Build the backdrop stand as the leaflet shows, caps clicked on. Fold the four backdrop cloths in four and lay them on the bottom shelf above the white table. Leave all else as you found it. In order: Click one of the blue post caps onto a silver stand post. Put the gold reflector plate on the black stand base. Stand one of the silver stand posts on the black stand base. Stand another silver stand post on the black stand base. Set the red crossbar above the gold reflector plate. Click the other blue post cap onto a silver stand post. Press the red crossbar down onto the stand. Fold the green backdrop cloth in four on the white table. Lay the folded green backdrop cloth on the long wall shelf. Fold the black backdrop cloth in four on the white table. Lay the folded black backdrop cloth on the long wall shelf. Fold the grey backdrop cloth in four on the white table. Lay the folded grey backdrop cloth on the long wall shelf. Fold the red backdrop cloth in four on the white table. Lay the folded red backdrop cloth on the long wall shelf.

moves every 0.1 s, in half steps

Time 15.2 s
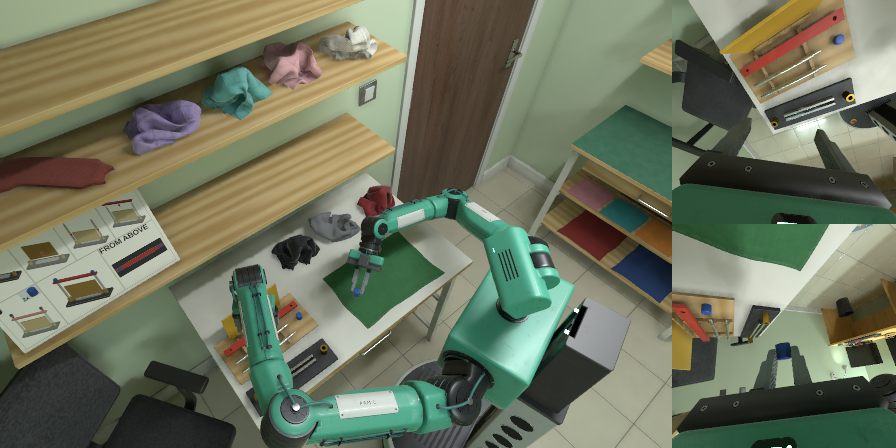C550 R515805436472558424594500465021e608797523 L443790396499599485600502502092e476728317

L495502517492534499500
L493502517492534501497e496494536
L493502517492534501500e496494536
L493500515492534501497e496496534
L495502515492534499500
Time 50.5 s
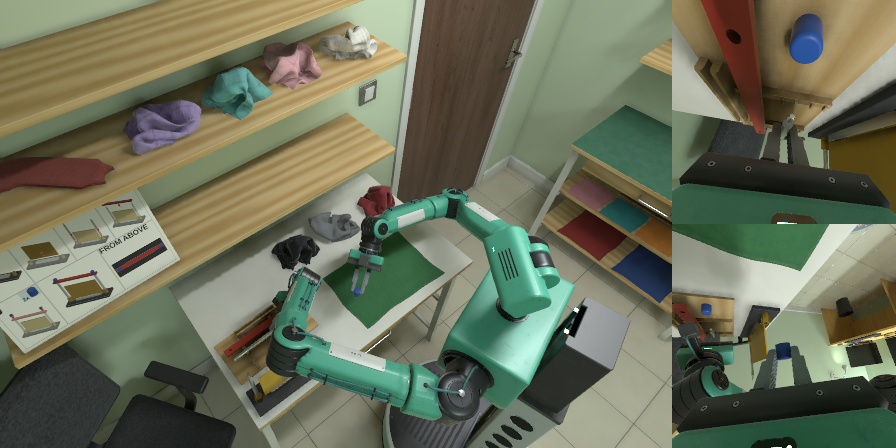C550 R515805436472558423594500465021e608797523 L447834415447571454566500425010e472747361

L508438501502498502500
L511438504511492508500
L515436509520486514500
L519438509523482516500
L521438510525480519500e506470491
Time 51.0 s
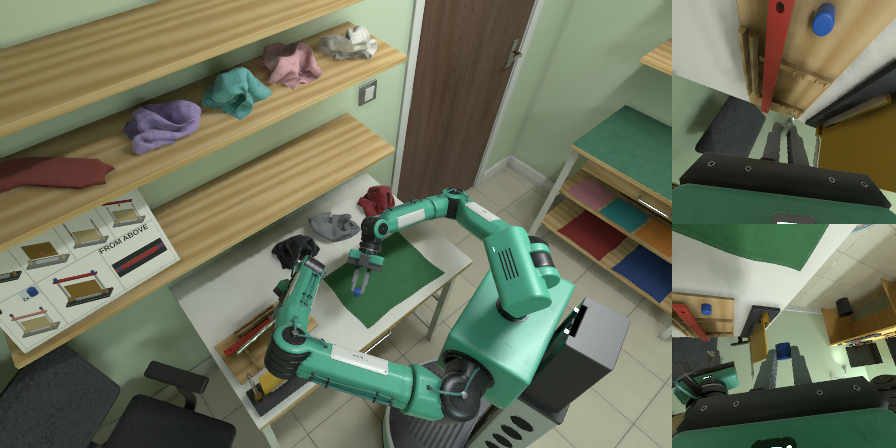C550 R515805436472558423594500465021e608797523 L450818417444572459572517433010e472738357

L520438512525480519500e507468493
L520436512525482517500e507470493
L520436512525482517500
L521438510525482517500
L521446510525480517500
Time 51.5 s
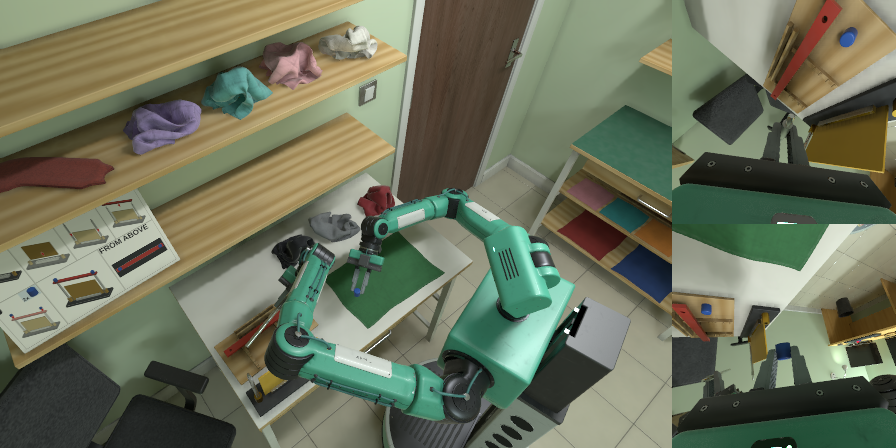C550 R515805436472558423594500465021e608797523 L455802420439571465577543453010e474730353

L519460508525480517500
L517470505526480515500
L518476503526480511500
L520482504529480509500
L518486503529480509500
